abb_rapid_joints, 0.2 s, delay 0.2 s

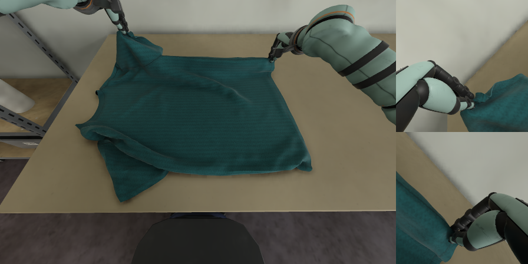R joints 80 66 -43 93 67 -74 67, 730 -270 74, 29 0 -96, 96 0 29, 0, tips 12 30 105, 18 41 105, 4 40 105. L joints 120 74 -83 98 81 -72 83, 704 215 175, 31 1 -95, -95 -2 -31, 0, tips 13 -33 105, 18 -43 106, 3 -38 105. Torso joints 90. Base. Head 0 40. Camera 257 0 361, 49 0 -87, 0 -100 0
T_ROB_R: MoveAbsJ [79.9,66.1,-42.8,92.5,66.6,-74.0,67.3], vmax, fine, tool0;
T_ROB_R: g_MoveTo 0.0;
T_ROB_R: Set_thumb [12.2,30.2,104.7];
T_ROB_R: Set_index [18.2,41.4,105.3];
T_ROB_R: Set_middle [3.8,40.4,104.7];
T_ROB_L: MoveAbsJ [120.1,73.5,-83.0,97.9,81.2,-71.9,83.2], vmax, fine, tool0;
T_ROB_L: g_MoveTo 0.0;
T_ROB_L: Set_thumb [12.9,-33.2,105.3];
T_ROB_L: Set_index [18.4,-42.8,105.7];
T_ROB_L: Set_middle [3.0,-38.1,105.5];
Set_torso [90.3];
Set_base [0.0,0.0,0.0];
Set_head [0.0,40.0];

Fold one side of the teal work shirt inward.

T_ROB_R: MoveAbsJ [79.1,67.0,-42.5,94.3,66.0,-73.9,68.4], vmax, fine, tool0;
T_ROB_R: Set_thumb [17.3,66.5,84.0];
T_ROB_R: Set_index [14.1,17.7,91.4];
T_ROB_R: Set_middle [4.4,29.4,97.5];
T_ROB_L: MoveAbsJ [120.0,75.4,-82.6,100.7,81.2,-71.9,83.4], vmax, fine, tool0;
T_ROB_L: Set_thumb [18.3,-70.6,83.5];
T_ROB_L: Set_index [14.6,-17.9,91.7];
T_ROB_L: Set_middle [5.2,-26.0,97.7];
